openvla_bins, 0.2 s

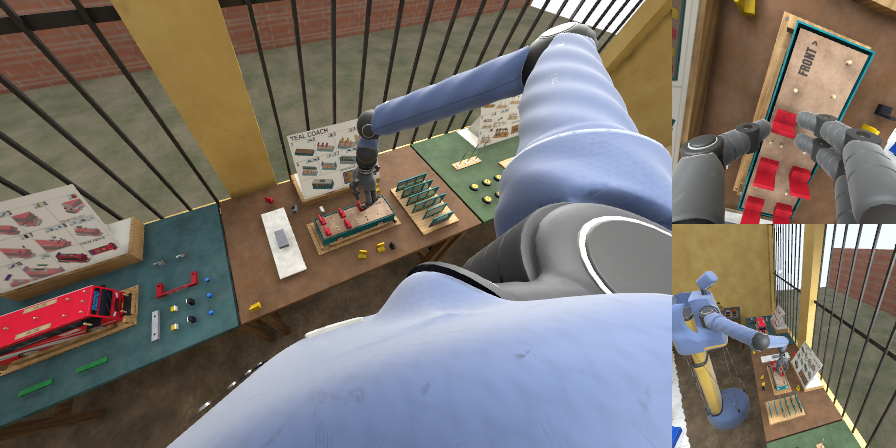R 115 -106 1001, 2 55 84, 62 65 -44, 29, tips 0 -27 177, 15 24 178, -15 25 178. Base. Head -27 57. Camera 909, 0 -55 -84

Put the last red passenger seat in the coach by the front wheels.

120 113 106 128 135 138 36 128 131 129 128 129 128 128 129 128 128 128 128 128 128
